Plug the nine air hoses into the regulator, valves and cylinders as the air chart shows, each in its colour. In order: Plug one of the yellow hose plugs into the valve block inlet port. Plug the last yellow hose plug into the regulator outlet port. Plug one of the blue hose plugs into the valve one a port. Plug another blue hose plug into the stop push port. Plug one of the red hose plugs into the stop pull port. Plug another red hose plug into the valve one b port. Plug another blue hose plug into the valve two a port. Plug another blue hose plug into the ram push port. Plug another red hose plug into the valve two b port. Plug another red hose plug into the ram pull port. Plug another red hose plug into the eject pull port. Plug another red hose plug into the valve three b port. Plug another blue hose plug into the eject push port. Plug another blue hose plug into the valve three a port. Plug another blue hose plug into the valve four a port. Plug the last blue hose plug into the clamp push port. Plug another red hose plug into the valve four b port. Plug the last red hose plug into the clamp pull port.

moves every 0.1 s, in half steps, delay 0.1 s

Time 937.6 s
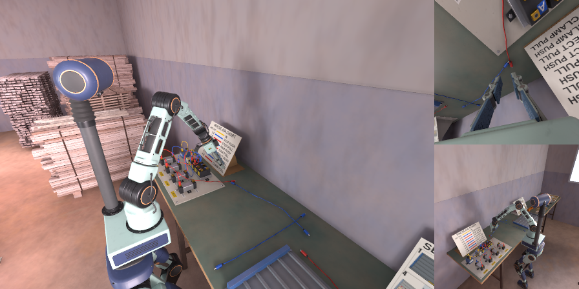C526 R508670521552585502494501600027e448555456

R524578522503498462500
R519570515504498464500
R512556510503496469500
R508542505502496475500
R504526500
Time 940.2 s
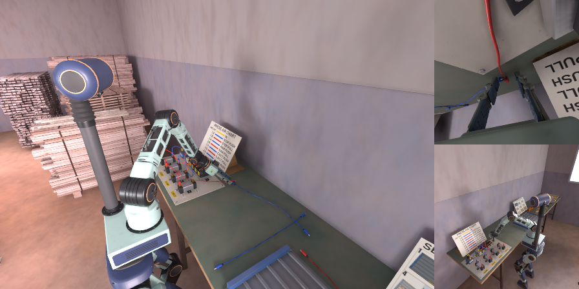C526 R518700525573568507490501599045e440578480

R518498495500508500500
R520498494500508500500
R519500496500508500500
R519500496
R518500495
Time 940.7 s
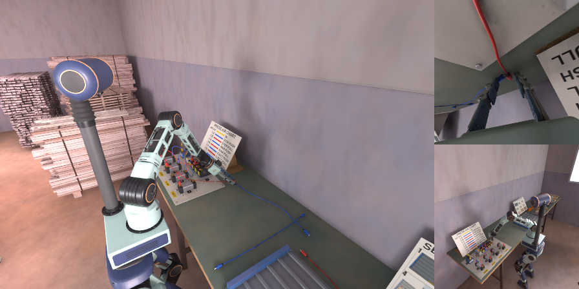C526 R523699524573568502497501600045e444580480

R507496497501498498500
R492492502500496496484
R481484504500490496500
R479480503500484496500
R485478502500484496500
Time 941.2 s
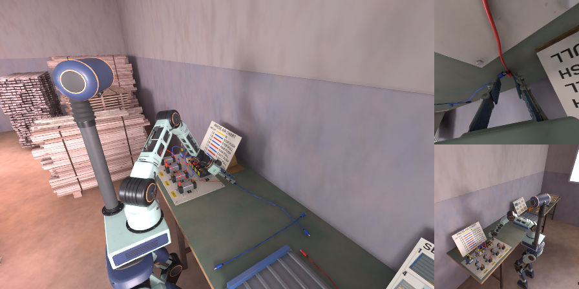C526 R521696524575566507490501599029e440577479

R489482502500486496500
R495490504
hold
hold
hold
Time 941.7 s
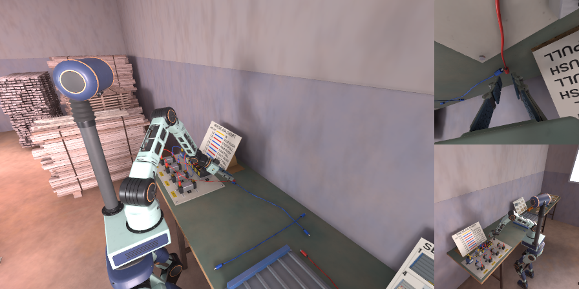C526 R520694525575564512483501599029e437575479

R512498508499506502500
R525496516498512506500
R537500517500508512500
R540506511500502512500
R532514506500500507500
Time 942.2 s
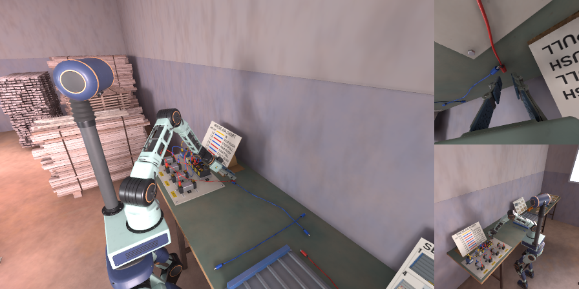C526 R527694528572569507489501599029e446577478

R518520505
R511518502
R506512502
R500510500500500500500
R497512498
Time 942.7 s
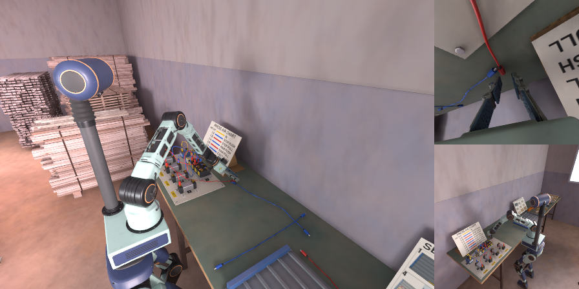C526 R530698528571570507489501599029e448580479

R489508498
R485504497
R481500500
R481500497
R478500498
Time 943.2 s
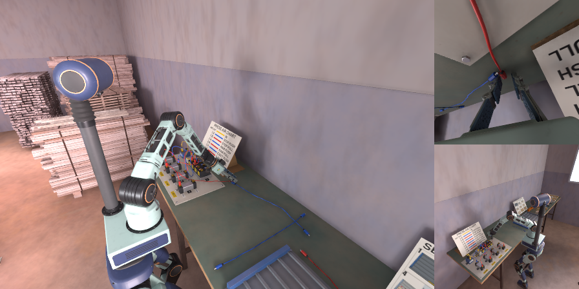C526 R526699528571570507489501599029e446580480

R478500498
R479500499
R481500497
R481500497
R483500496
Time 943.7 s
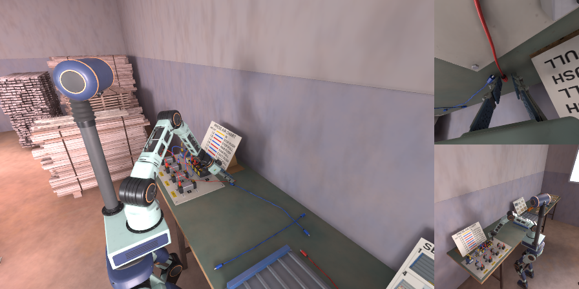C526 R520699527571570507489501599029e442578480

R497502498500500496500
R513500499502500489500
R519500500500500488500
R518498502501500491500
R511498502502500494500
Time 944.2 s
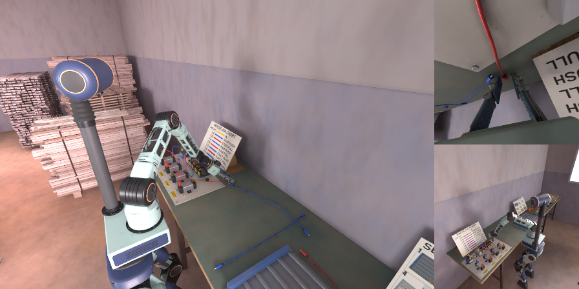C526 R522699527576565508489501599029e439581482

hold
hold
hold
R499502497500500500495
R499502497499502502500
R501504498
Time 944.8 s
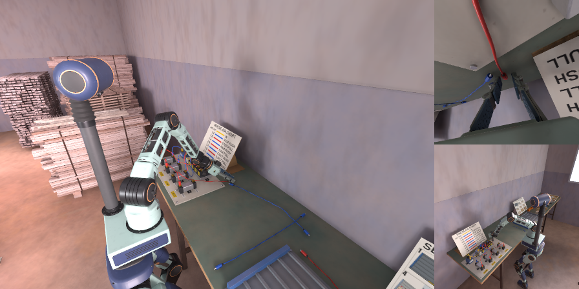C526 R523699526577564508489501599025e439581482

R501506498
R500510500
R500510500
hold
hold
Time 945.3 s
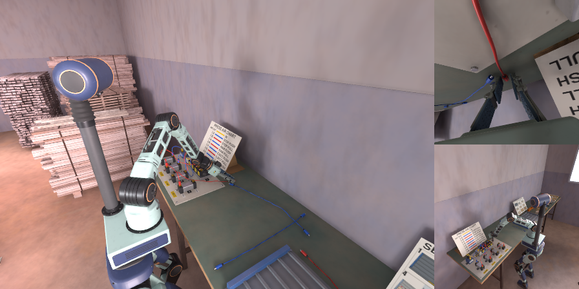C526 R523700526577564507490501599023e439582483

R500508500500500500490
R500508500500500500490
R500508500499500502490
R500508500499498502486
hold
